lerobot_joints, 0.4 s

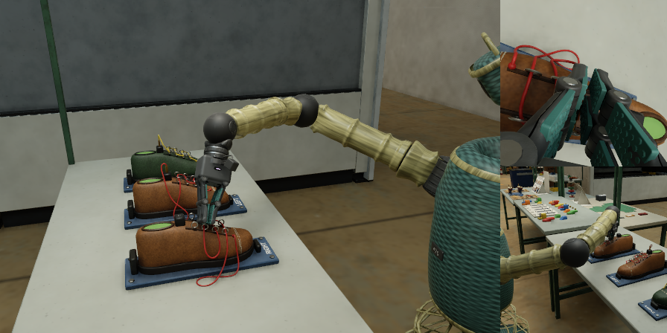R joints 113 33 82 91 -59 -59 -54, 819 44 954, 17 58 -80, 91 21 35, 6. Torso joints 367. Camera 768 968 1426, -6 -94 -35, -100 7 -1
{"j1.pos": 113.3, "j2.pos": 32.9, "j3.pos": 81.6, "j4.pos": 90.8, "j5.pos": -59.2, "j6.pos": -58.6, "j7.pos": -54.4, "grip.pos": 5, "t1.pos": 366.7}

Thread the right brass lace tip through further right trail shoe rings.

{"j1.pos": 114.4, "j2.pos": 33.0, "j3.pos": 80.3, "j4.pos": 91.1, "j5.pos": -60.6, "j6.pos": -58.8, "j7.pos": -53.1, "grip.pos": 15, "t1.pos": 366.5}
